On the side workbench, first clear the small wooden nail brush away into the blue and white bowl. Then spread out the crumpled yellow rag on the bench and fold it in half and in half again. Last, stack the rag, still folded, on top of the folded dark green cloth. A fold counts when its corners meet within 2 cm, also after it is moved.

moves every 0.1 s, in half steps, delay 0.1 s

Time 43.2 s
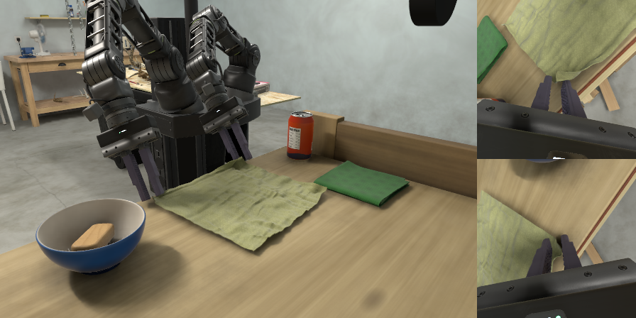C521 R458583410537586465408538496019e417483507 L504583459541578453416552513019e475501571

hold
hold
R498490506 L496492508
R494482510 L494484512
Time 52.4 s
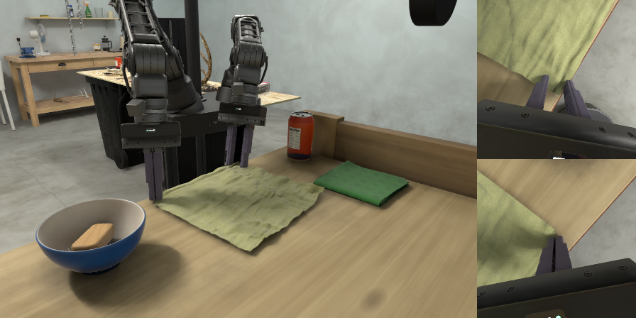C521 R458586413503597476401499484002e431485503 L499586458489595471410502543029e505507562

L500508504502500500490
hold
L498508506500500502490
L498508506500500502490
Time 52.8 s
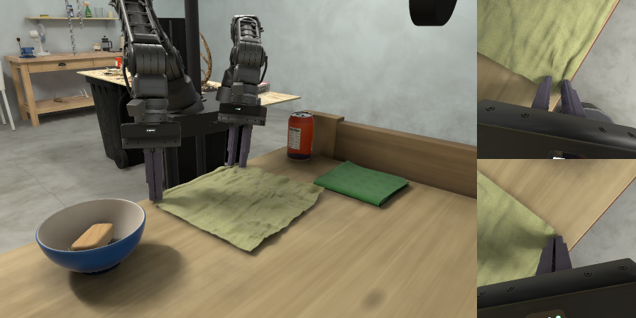C521 R458586413503597476401499484002e431485503 L499586458489595471410503543019e505507562

L498508506502500502490
L498508506502500502490
L498508506502500500491
hold
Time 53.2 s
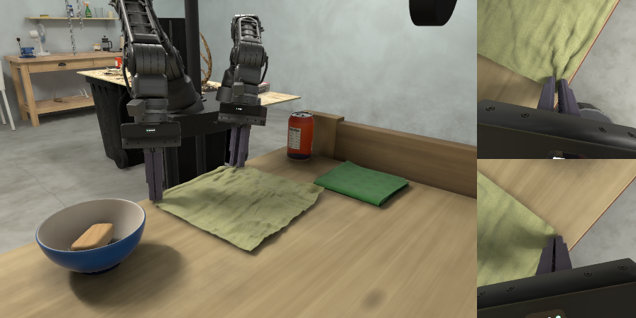C521 R458586413503597476401499484002e431485503 L499586458489595471410503543009e505506562

hold
L498508506500500502495
hold
hold
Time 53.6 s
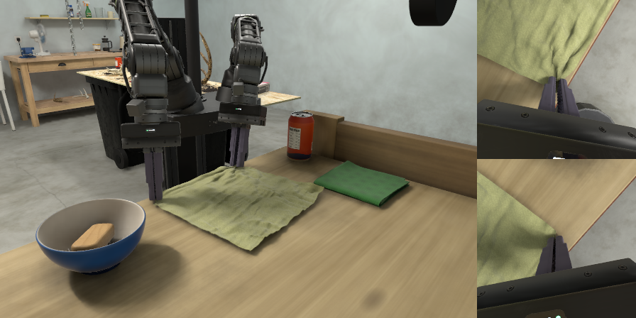C521 R458586413503597476401499484002e431485503 L499586458489595470410503543006e505506562

hold
hold
R500486504 L498496508
R500472504 L498482508
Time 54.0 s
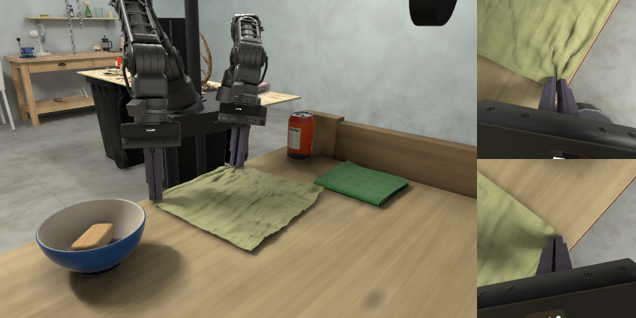C521 R458585413503597476401499484002e431485503 L499586458489595470410503543006e505506562

R500456502 L500460504
R500446502 L500446504
R500452504 L500452504
R500466504 L500466504
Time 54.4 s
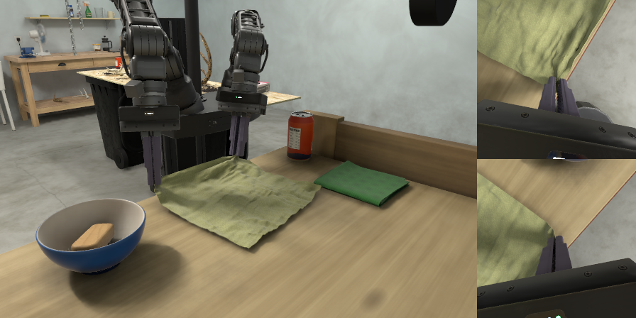C521 R458576413503597476401499484002e430482506 L499577459488595471410502543006e506504563

R500482502 L500484504
hold
hold
hold
